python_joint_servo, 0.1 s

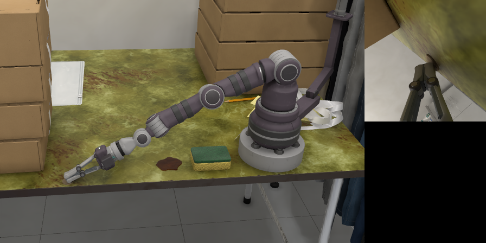R joints -48 104 25 22 0 -10 75, 310 418 769, 53 73 -42, -42 -21 -88, 0. Camera -434 1028 1470, 50 -71 -50, -80 -60 4
arm.servo_j([-0.835, 1.812, 0.442, 0.389, -0.006, -0.168, 1.311])
arm.gripper.move(0.000)

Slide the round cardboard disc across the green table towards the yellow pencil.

arm.servo_j([-0.814, 1.782, 0.439, 0.472, -0.008, -0.211, 1.309])
